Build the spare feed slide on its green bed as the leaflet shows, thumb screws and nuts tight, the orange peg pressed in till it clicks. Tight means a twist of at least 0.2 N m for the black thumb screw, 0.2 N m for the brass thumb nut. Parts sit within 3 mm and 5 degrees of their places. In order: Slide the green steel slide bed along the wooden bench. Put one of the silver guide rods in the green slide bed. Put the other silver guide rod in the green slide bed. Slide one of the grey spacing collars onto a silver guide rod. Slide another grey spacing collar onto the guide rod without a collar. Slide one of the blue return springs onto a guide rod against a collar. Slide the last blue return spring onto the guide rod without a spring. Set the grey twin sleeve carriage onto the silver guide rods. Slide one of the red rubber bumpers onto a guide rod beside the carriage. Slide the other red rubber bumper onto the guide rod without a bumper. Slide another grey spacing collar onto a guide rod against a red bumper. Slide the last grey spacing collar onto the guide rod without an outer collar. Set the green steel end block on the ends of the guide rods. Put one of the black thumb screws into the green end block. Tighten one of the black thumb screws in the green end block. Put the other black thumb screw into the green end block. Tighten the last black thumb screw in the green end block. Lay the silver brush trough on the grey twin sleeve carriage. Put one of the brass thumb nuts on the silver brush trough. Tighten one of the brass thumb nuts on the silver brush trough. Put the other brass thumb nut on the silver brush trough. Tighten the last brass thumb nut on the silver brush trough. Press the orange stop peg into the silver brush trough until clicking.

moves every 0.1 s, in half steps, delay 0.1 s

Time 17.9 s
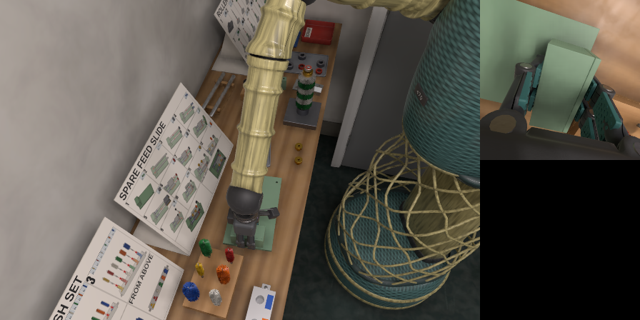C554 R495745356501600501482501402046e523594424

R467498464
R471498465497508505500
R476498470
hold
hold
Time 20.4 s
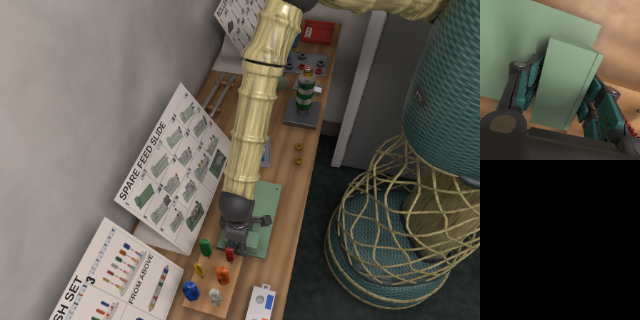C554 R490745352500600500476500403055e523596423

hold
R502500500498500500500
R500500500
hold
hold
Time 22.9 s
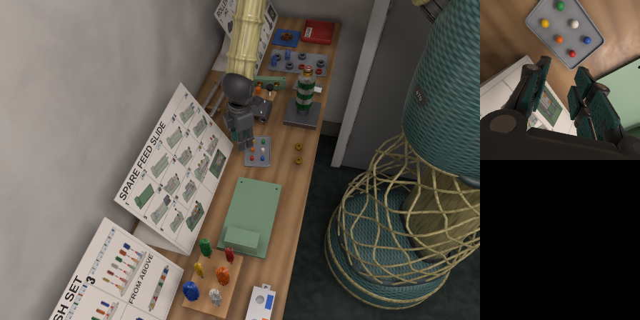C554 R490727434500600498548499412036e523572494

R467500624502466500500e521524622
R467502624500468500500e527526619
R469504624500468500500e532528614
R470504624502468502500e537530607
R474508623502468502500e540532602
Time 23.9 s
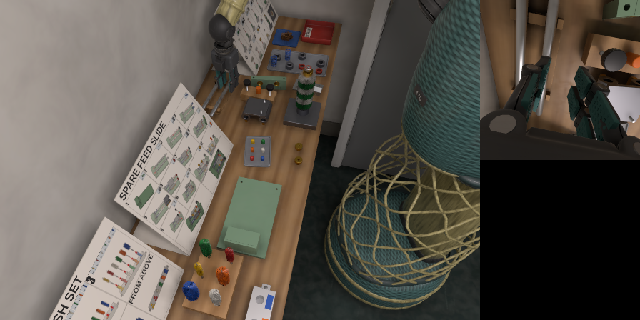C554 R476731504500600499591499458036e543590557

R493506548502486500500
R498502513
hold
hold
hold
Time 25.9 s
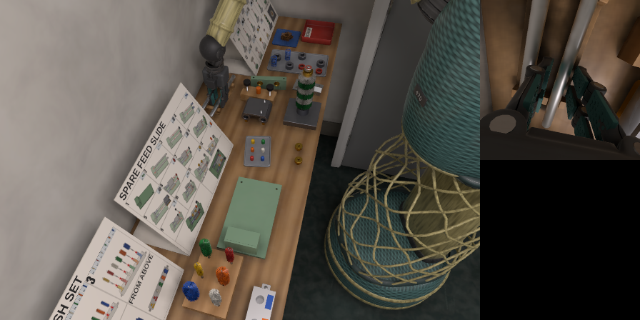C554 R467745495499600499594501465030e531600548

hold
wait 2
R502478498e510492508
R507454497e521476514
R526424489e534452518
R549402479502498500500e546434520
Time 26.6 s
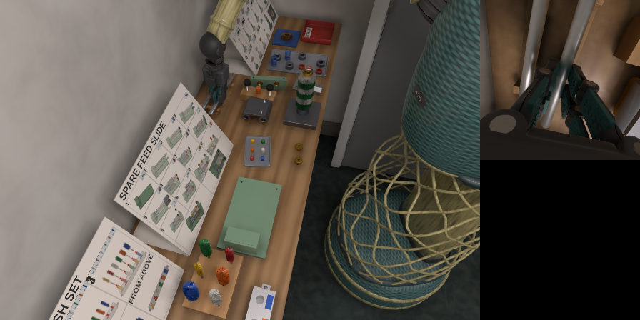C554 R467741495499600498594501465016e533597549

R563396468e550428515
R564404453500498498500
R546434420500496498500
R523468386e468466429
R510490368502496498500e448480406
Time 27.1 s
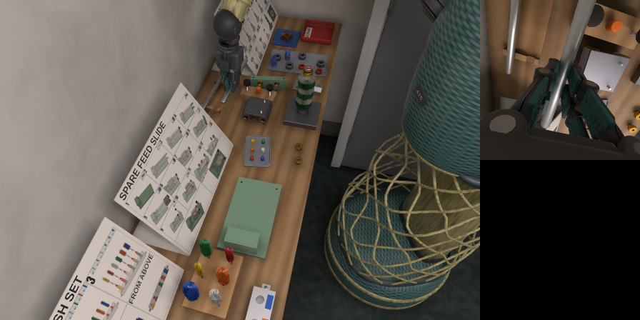C554 R481718486498600498594501466016e543580550

R507496366502496500500e444488397
R508496368500496500500e448490398
R508496368498496500500e454494399
R506496369498496500500e458498398
R505498367500496500500e462502395
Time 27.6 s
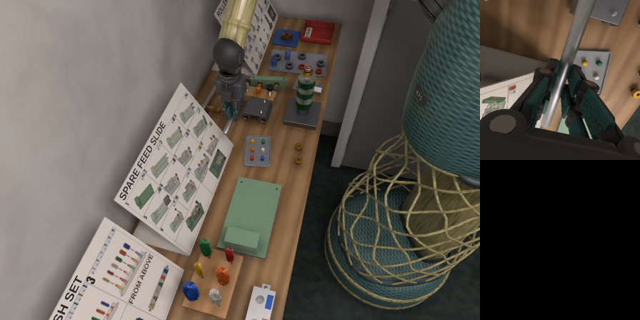C554 R484716447499600499595501470016e529576523

R507500366500496500500e465506393
R510508370e467512392
R513528377498496502500e467522390
R519552386e467534388
R522566392500496500500e471544388
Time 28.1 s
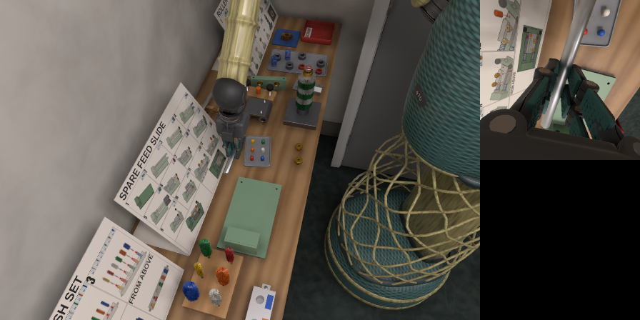C554 R486719411499600499596501473016e519578493

R522566400e476548393
R515556418e482544414
R507542438498498502500e486538437
R500532459e490530459
R497522476e495522472
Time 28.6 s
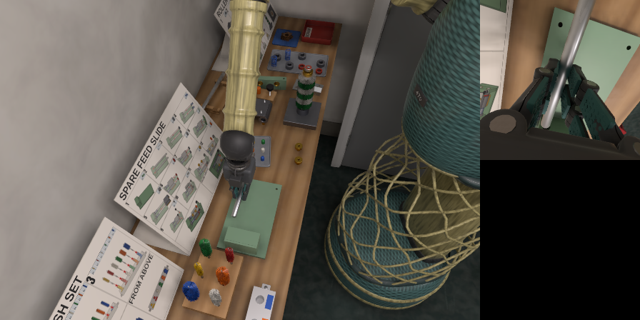C554 R490736387499600499597501475016e512591468

R498510488e497512486
Re499502496
hold
hold
hold
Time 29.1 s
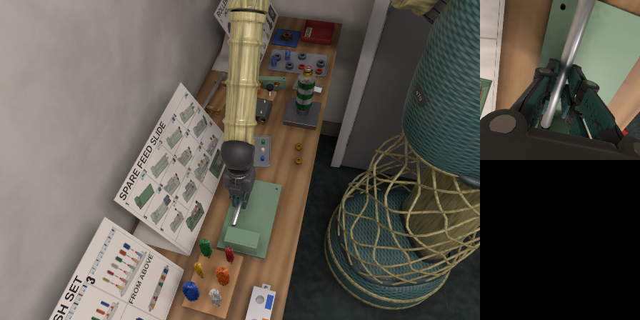C554 R490739383498600498597501476016e511593464

R500500498502500498500
R501502496
R501504494
R502504491
R502502489
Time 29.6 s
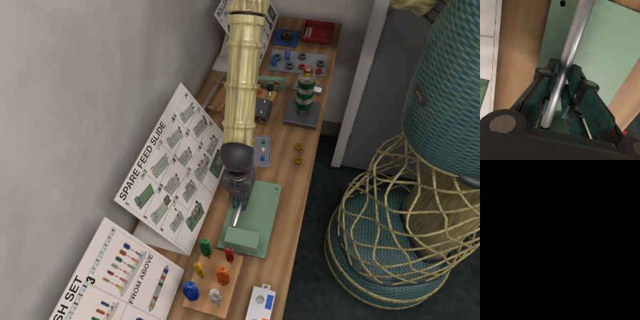C554 R490740382500600499597500476016e511595464

R500500490
R498500490
R498498490
R498496488
R497498486502500498500
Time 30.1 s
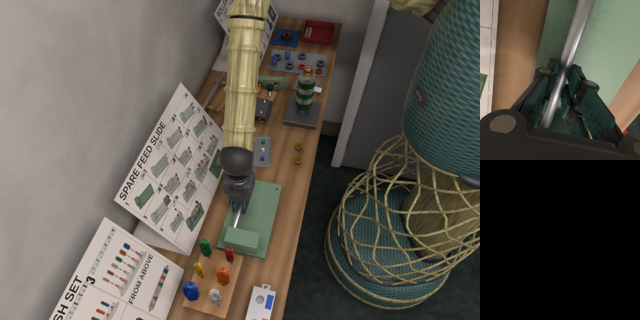C554 R490740380500600499597500476016e511596461

R497500486
R498498488
R498498490
R498498488
R498498488
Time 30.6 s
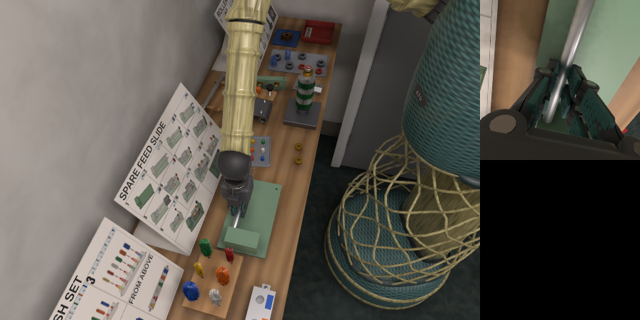C554 R489740376500600499597499476016e511597460

R498498488
R498498490
R498498490
R498498490
R498498490
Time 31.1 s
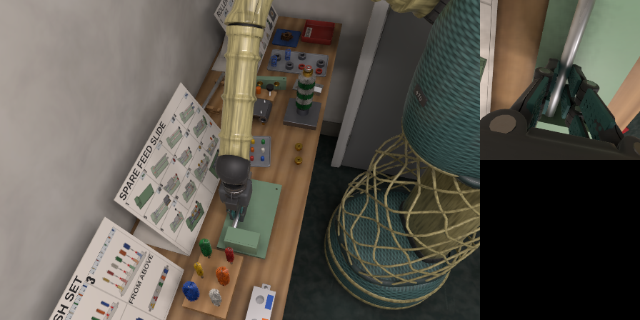C554 R488740373500600499597499476016e511598457

R498498488
R498498488
R498498490
R499498492
hold
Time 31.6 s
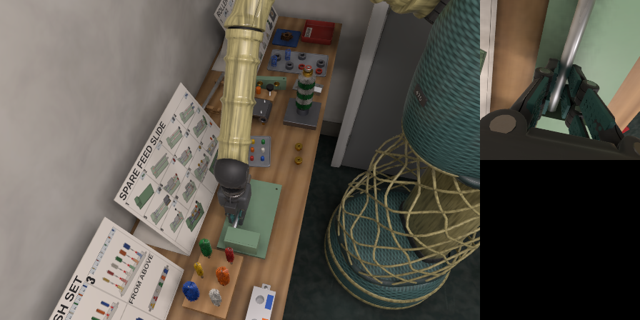C554 R487740371501600499597499476016e511599455

hold
R500498500
hold
hold
hold
hold
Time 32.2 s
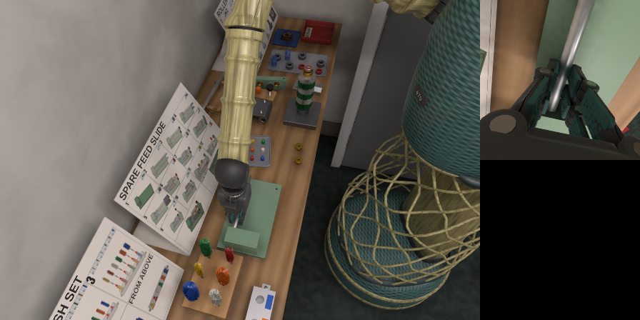C554 R487740371501600499597499476016e511599455

hold
hold
hold
R500500500500500500514
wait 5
R500478498
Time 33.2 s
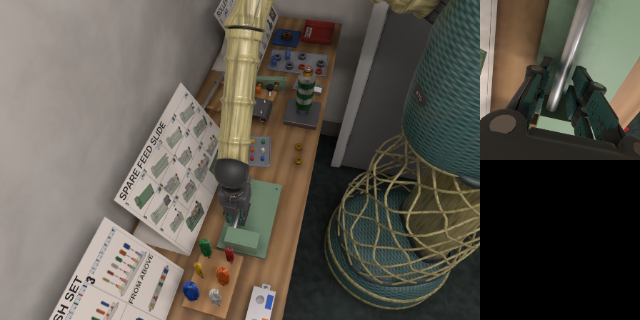C554 R487740371501600499597499476030e510599455

R501460506500502500506
R508454543
R516458584500502500500e512446573
R521464612500502500500e514446593
R522472624500502500500e517450599
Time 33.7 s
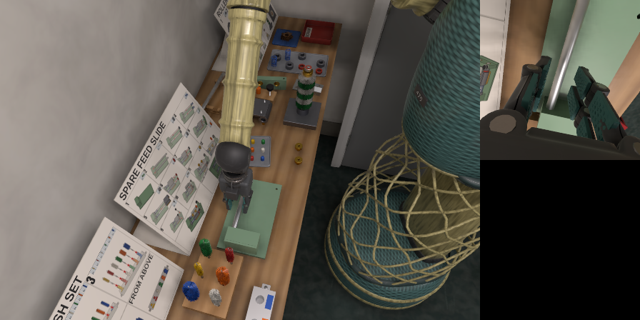C554 R489731380500600499597500475036e513590464

R514478628e519458600
R506484629502504498500e519468602
R494492629e518482605
R484500629502502498500e516496607
R480502630502504500500e520500606
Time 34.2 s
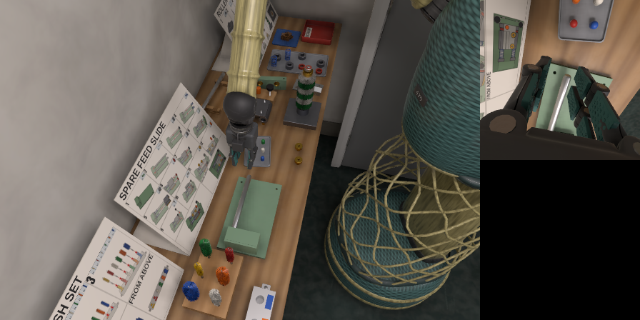C554 R492726415500600498596500472036e518579492

R479502628502504500500e526500603
R479500628e530502602
R479500628502502500500e533506602
R479502628502504500500e537508601
R479502628e541512596
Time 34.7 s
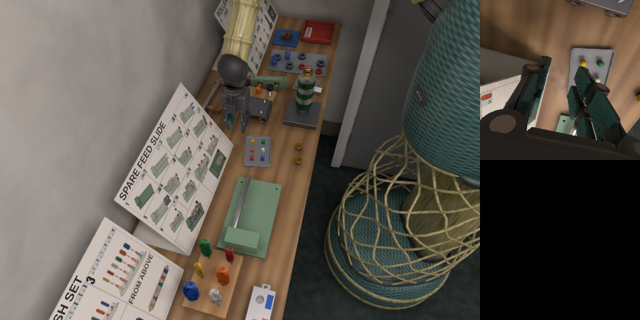C554 R486726451500600498595500470036e526580522

R473502625502502500500e540516592
R466506622502504500500e539522586
R458512620e535528575
R451514617502502500500e529534566
R447514616e525536558
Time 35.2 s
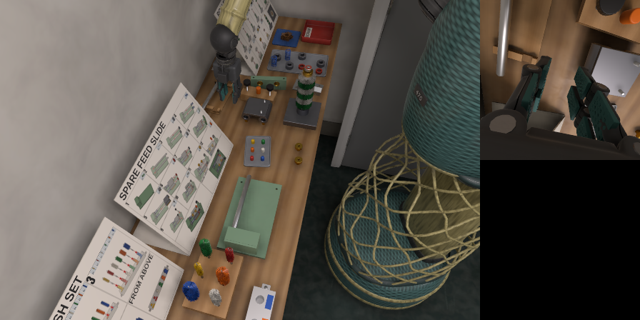C554 R478728486500600499594499467036e538586548

R446516612502502502500e522538551
R455514598500504502500
R465510576
R479504541
hold
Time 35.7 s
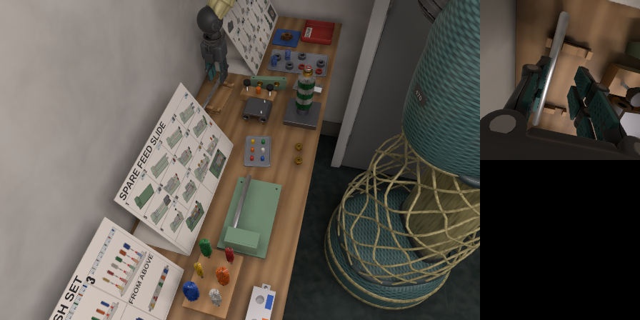C554 R465732515500600498594499465036e544596561

hold
R502498498502500500500
hold
R497502496
R489508476
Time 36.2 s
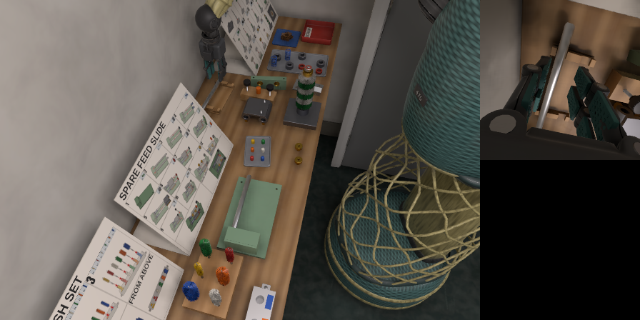C554 R464732517501600499594499465036e544596561

R481518455500500502500
R474528438e455514454
R471532430e449520447
R477534443500500502500e456518451
R485534462e467522466
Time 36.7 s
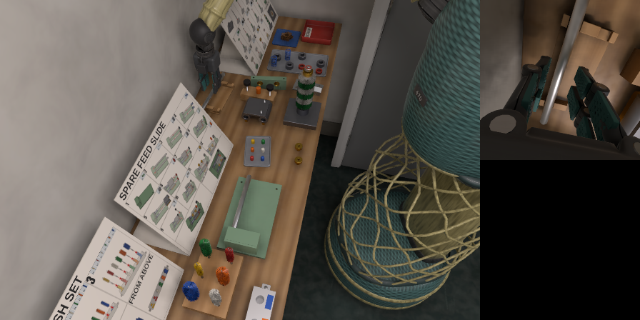C554 R459738504500600499594500465036e534599551

R493528483
R499520494
R500512500
R500506500
hold
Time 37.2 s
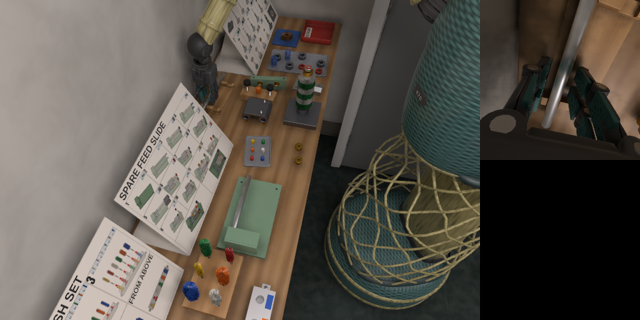C554 R456745499499600499594500465036e528603546

hold
R502498500500500500464
hold
hold
hold
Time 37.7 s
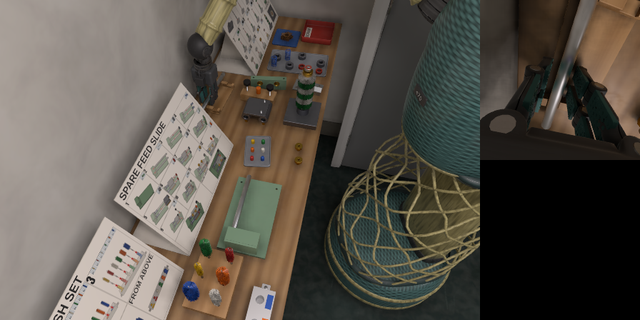C554 R456746499499600499594500465022e528603546

hold
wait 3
R500482500
R506458497
R526428489e529450515
R551406478e543434520
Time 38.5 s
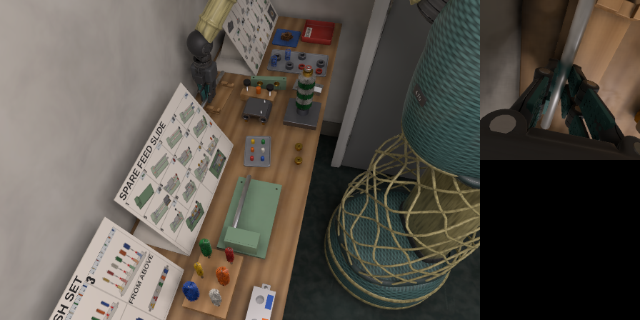C554 R457742499499600499594500465015e530600547

R565396469502498500500e550426519
R569402456
R559432426502496498500
R549464395e486458446
R542486378502496498500e468472427
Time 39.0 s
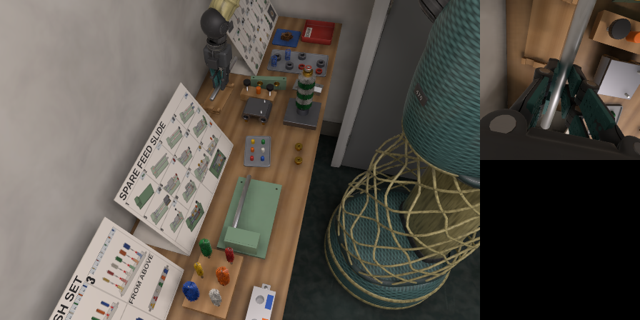C554 R472718488498600499594501466015e541581548

R537494373e462476416
R537496373500496500500e460480408
R537498371500496500500e461482403
R537498371500496500500e465484401
R535498371500496500500e468486398
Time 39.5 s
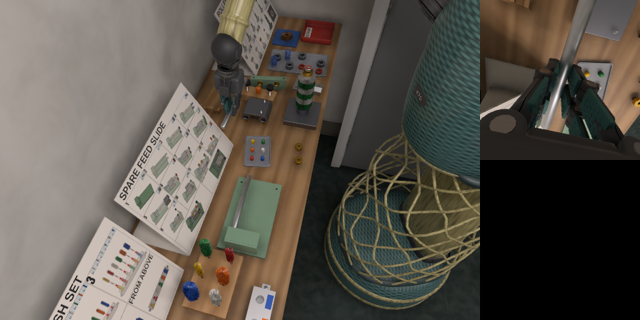C554 R483717454499600500595501469015e531574525

R537496373e472490397
R537498373498496500500
R537506375
R538518379500496500500e477510390
R541538384e475524389
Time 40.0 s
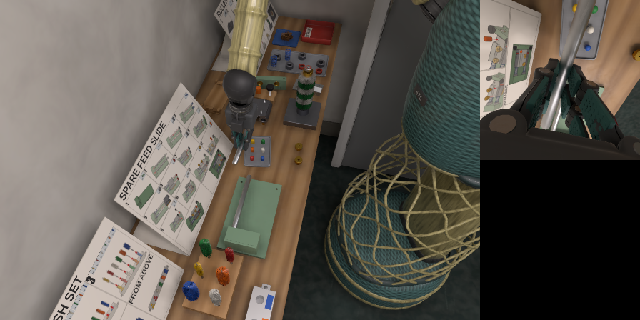C554 R493717419499600500596501472015e523571495

R545556392500498498500
R544562398498496500500
R541560405e489538388
R530550421500498500500e490542414
R513540441e490538439
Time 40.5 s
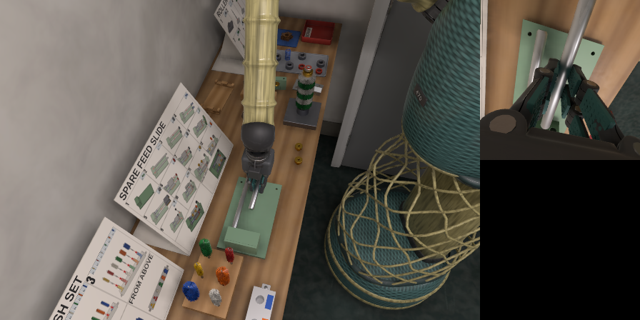C554 R504732389499600500597501475015e518580464

R503528463e493528461
R500520478e496520476
R498508490e498510490
R500500498
hold
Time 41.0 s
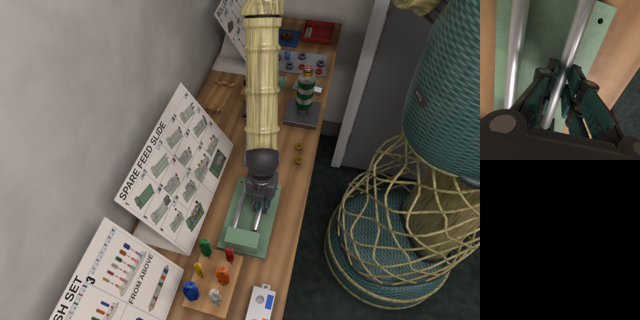C554 R506740379499600499597500475015e516587453

hold
R502498498
R501500496
R503500493
R502500491
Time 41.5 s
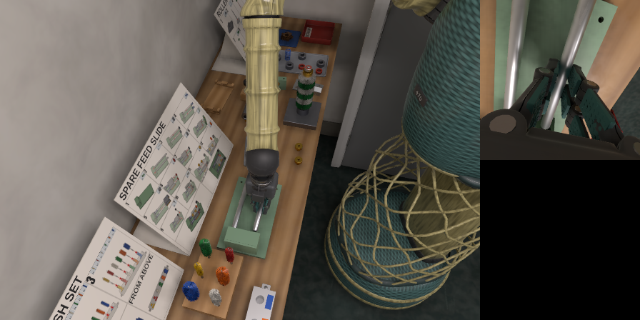C554 R505740379499600499597501475015e516588453

R502500489
R502500489502498500500
R500500490
R498498488500500500500
R496496489
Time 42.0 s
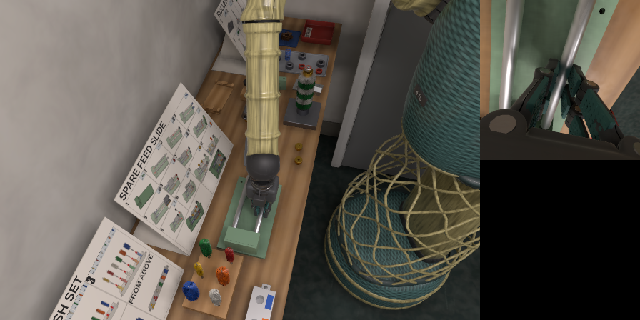C554 R506741377500600500597500476015e516589451

R496498489
R498498488
R498498488
R498498488
R498498488
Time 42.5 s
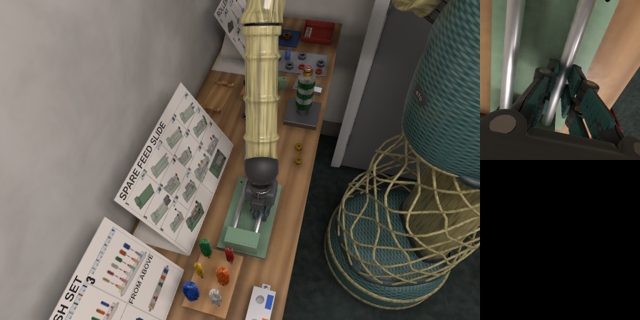C554 R505741373500600499597500476015e515590449

R498498488
R498498490
R498498490
R498498490
R498498488
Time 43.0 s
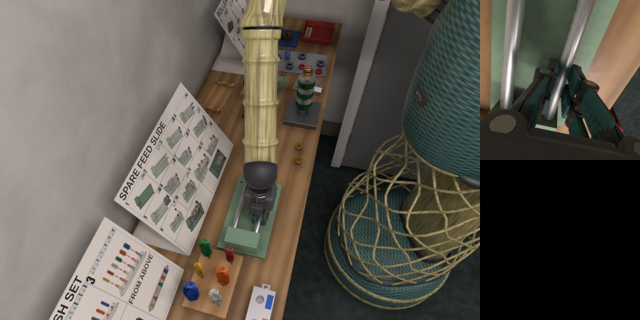C554 R504741370500600499597500476015e515591447

R498498488
R498498490e496510501
R498498490e496510501
R498498490e498506498
R499498492e499506494
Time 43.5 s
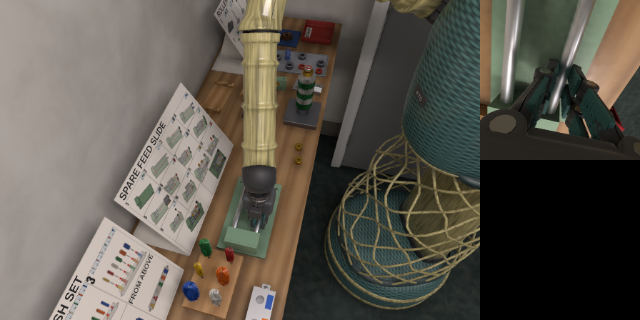C554 R503741367500600499597500476015e515593447

R499498494e501500496
Re501500496
hold
hold
R500498498
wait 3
